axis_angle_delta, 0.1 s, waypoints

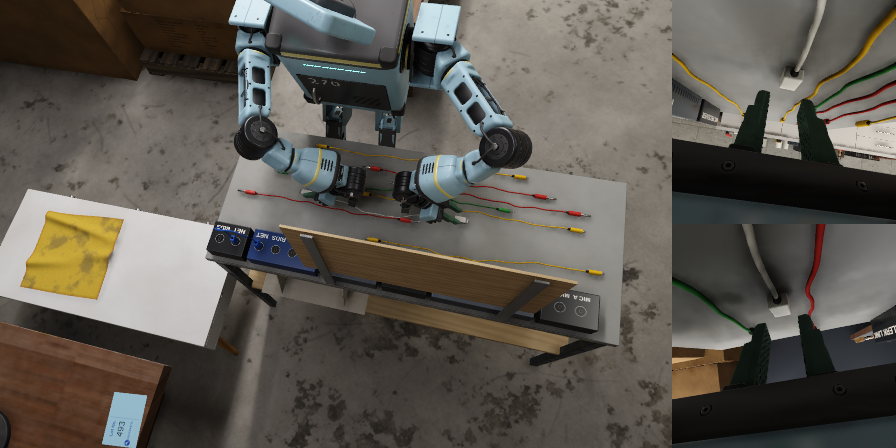R 349 -74 36, -2 -77 -64, 100 -1 -1, 28. L 348 394 41, 1 75 -66, -100 2 1, 28. Base. Camera 927 327 1441, -32 -19 -93, -24 96 -11

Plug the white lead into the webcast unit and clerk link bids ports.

right position: 0.0 -0.2 -1.5; rotation: 0.04 -0.01 -1.00 1.1
left position: -0.4 0.9 -1.6; rotation: -0.46 0.06 0.89 0.5
base: 0.0 0.0 0.0
